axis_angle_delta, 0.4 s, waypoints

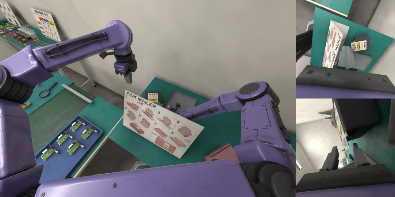R 506 -97 882, 62 74 -26, -17 -19 -97, 40. L 504 48 1152, 0 0 -100, 89 -46 0, 0. Base. Head -6 55. Camera 122 -8 1531, 57 -6 -82, -10 -99 0

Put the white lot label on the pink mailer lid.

right position: 0.6 0.9 -0.1; rotation: -0.83 0.10 -0.55 0.1
left position: 0.0 0.0 0.0
base: 0.0 0.0 0.0
head: 0.1 0.0
